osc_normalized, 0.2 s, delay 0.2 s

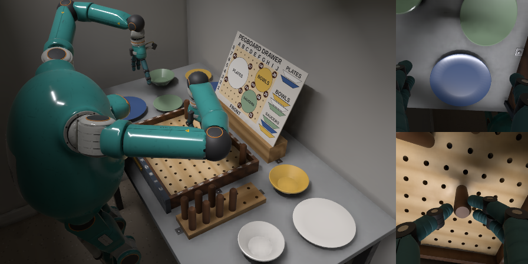R 400 -149 119, -1 0 -100, 26 -97 0, 23, tips 0 -21 145, 12 16 145, -12 22 147. L 374 316 166, 0 0 -100, 0 -100 0, 126, tips 0 75 145, 12 -74 147, -12 -74 147. Base. Camera -107 -1063 974, 38 69 -62, 87 -49 -2

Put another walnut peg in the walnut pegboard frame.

[-0.015, -0.111, 0.059, 0.000, 0.000, 0.000, 0.51, 0.000, -0.005, 0.007, 0.000, 0.000, 0.000, 0.000, 0.000, 0.000, 0.000, 0.000, 0.000, 0.000, 0.000, 0.000, -1.00, 0.000, 0.000, 0.000, 0.000, 0.000, 0.000, 0.000, 0.000, 0.000, 0.000, 0.000, 0.000]
